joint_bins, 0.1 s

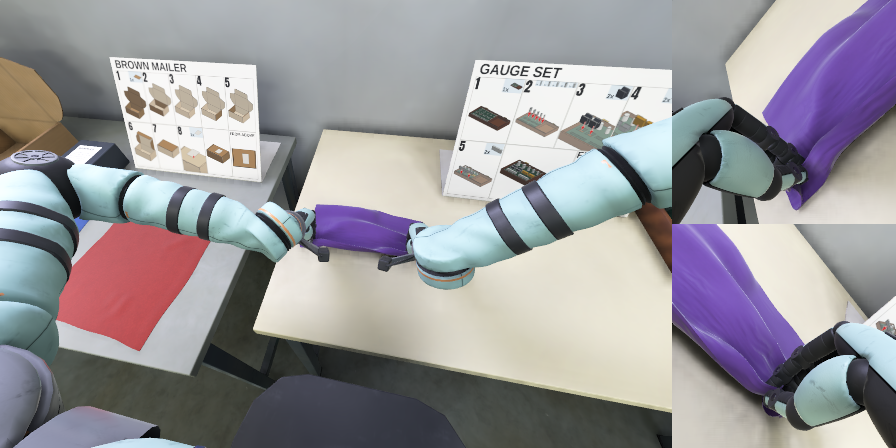R joints 110 36 -123 120 -164 72 -68, 455 -71 17, 5 0 -100, 100 2 5, 0, tips 13 37 102, 18 46 105, 4 44 104. L joints 72 60 -86 128 54 -90 125, 450 154 18, 6 0 -100, -100 -2 -6, 0, tips 15 -36 104, 19 -45 106, 5 -40 104. Torso joints 239. Base. Head 11 46. Camera 139 17 516, 58 14 -80, 20 -98 -3

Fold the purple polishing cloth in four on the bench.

128 128 128 128 128 128 128 0 128 128 128 128 128 128 128 128 128 128 128 128 128 128 128 128 0 128 128 128 128 128 128 128 129 128 128 128 128 128 128 128
